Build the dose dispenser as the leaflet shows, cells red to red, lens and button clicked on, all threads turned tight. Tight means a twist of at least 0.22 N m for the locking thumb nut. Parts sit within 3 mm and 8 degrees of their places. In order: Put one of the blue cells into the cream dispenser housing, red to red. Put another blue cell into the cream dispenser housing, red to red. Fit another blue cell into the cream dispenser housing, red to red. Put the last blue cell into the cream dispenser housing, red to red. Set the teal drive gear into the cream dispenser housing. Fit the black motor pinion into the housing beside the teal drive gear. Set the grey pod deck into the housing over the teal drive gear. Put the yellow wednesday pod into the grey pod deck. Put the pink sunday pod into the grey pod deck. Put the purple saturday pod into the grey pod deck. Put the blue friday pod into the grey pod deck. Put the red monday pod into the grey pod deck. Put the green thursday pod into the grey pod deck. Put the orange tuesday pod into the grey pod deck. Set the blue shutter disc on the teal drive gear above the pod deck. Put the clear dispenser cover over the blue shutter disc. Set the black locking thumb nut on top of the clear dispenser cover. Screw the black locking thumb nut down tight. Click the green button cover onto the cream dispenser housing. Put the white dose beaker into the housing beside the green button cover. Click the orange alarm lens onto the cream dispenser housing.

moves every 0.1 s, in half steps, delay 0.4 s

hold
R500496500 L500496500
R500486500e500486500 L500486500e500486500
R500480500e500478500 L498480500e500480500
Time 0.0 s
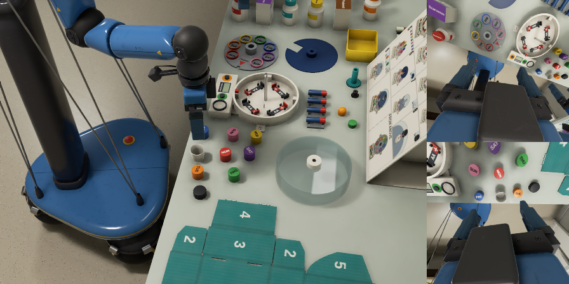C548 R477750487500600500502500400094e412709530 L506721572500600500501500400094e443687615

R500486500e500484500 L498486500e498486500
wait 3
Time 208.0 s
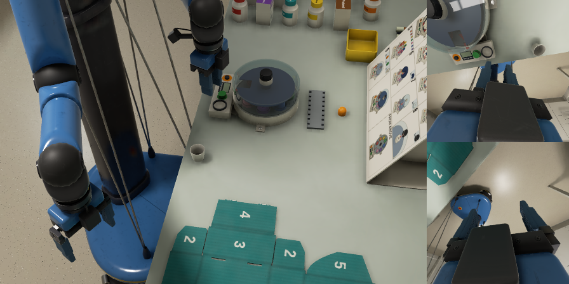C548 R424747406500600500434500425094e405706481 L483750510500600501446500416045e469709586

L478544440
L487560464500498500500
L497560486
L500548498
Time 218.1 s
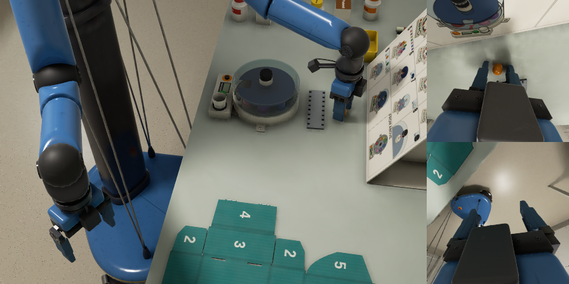C548 R424747406500600500434500425094e405706481 L569779519500600501449501414040e505699561

hold
hold
L500500500
hold
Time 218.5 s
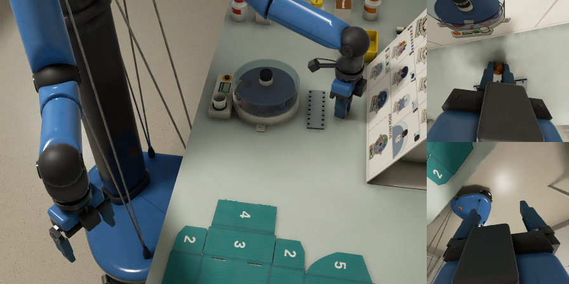C548 R424747406500600500434500425094e405706481 L569779519500600501449501414021e505699561

hold
L500474500
L500446500
L500424500
L496410501
L485408506500502500500
L470414513
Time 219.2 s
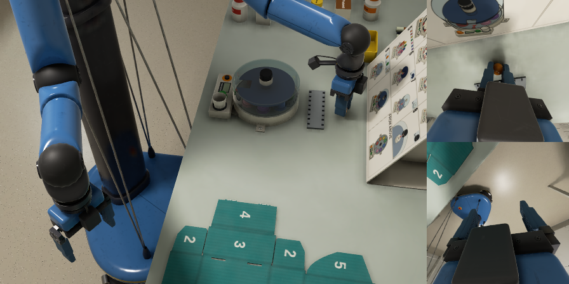C548 R424747406500600500434500425094e405706481 L569773519500600501449500414021e503700562

L446440525
L422466535500502502500
L411486539
L409498540
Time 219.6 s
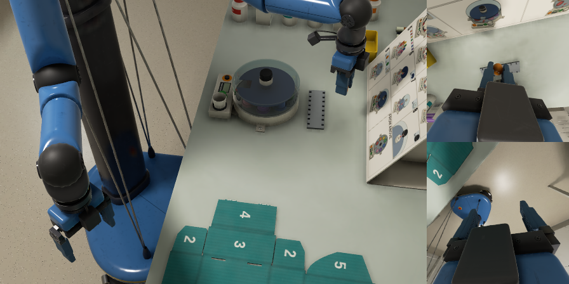C548 R424747406500600500434500425094e405706481 L566753520501600500448500415021e499702564

L407502540
L407500540
L408500538500502502500
L408502538
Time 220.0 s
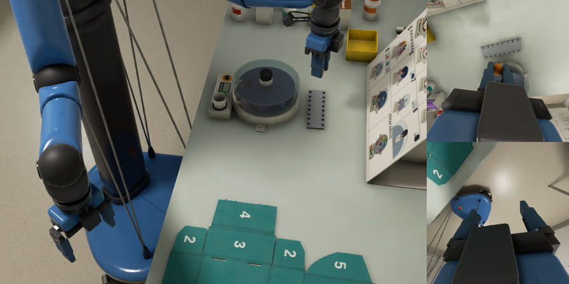C548 R424747406500600500434500425094e404706481 L547749528500600500447500415021e484707574

L409502540
L411500539500502500500
L411500539
L411504539
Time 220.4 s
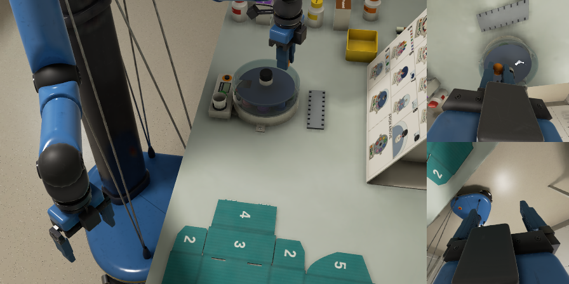C548 R424747406500600500434500425094e404706481 L527749537500600500446500416021e467709586

L414516537
L421532533
L448552523500502502500
L474566512
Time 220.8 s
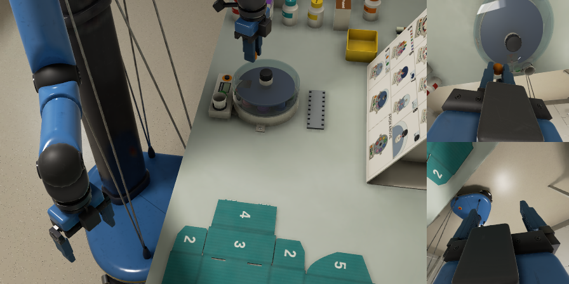C548 R424747406500600500434500425094e404706481 L506749545501600500446501416021e452705603

L491560504
L498546500
L500524500
L500506500
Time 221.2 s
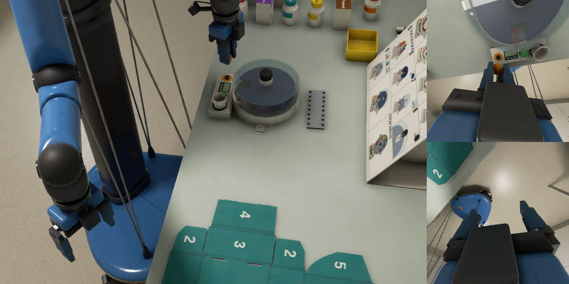C548 R424747406500600500434500425094e404706481 L494760551500600501445501417021e447701615

hold
hold
L500512500
L500522500
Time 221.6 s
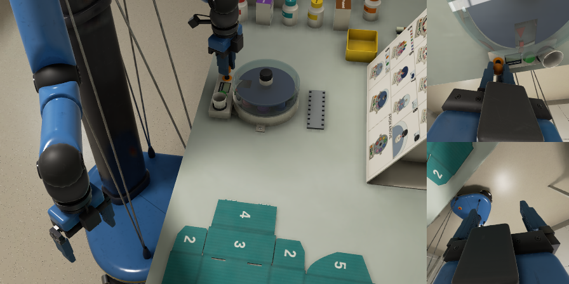C548 R424747406500600500434500425094e405706481 L494766551500600501445500417021e447701615

L500518500
L500510500
L500508500
L500510500
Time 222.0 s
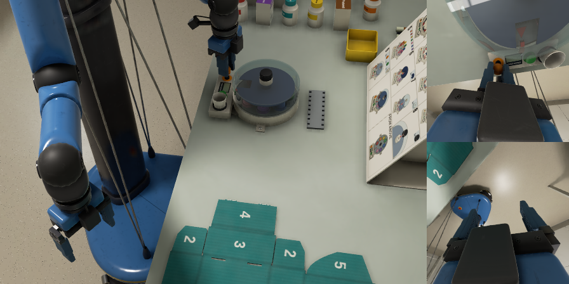C548 R424747406500600500434500425094e404706481 L494769551500600501445500417021e447701615

L500510500
L500508500
L500510500
L500510500
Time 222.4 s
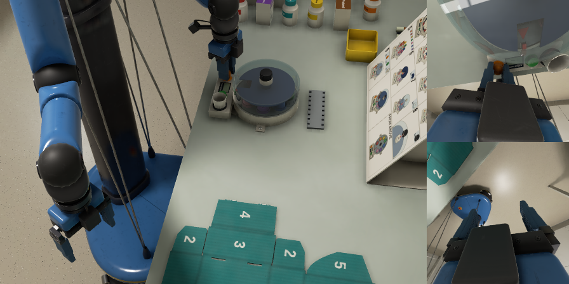C548 R424747406500600500434500425094e405706481 L494771551500600501445500417021e448701614

L500514500
L500518502
L500518502
L500520502
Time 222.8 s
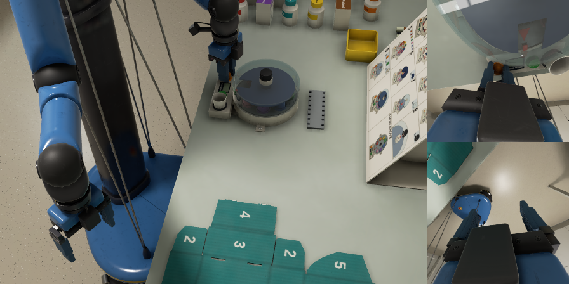C548 R424747406500600500434500425094e405706481 L494772551500600501445501417021e448701614

hold
hold
hold
L499510502
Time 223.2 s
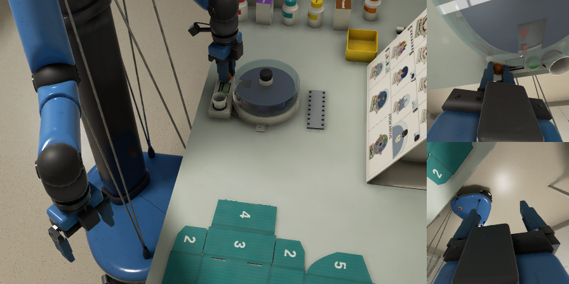C548 R424747406500600500434500425094e404706481 L494773551500600500445500417021e448701614

L499504502
L499500502
L500498502500500500500
hold
hold
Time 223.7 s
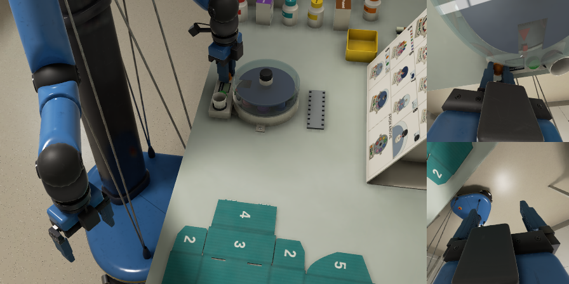C548 R424747406500600500434500425094e404706481 L494773551500600500445500417021e448701614

L498500500
hold
hold
hold
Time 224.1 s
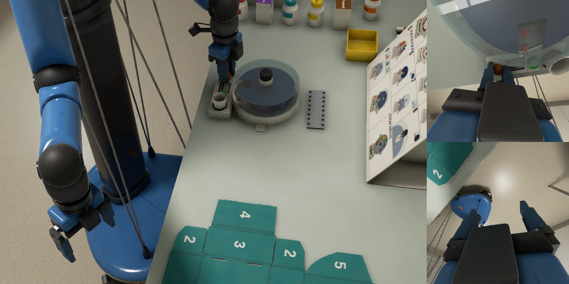C548 R424747406500600500434500425094e404706481 L494773551500600500445500417020e448701615

L499500502500500500512
hold
hold
hold
